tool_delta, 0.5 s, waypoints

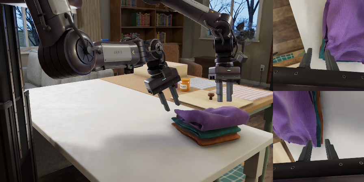R 125 270 836, 38 92 9, -86 39 -33, 32. L 337 271 914, 1 97 -24, -94 -7 -32, 32. Base. Camera 367, 0 26 97, 100 0 0

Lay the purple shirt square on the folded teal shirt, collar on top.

R486479425500500500500 L500495420 B500500500
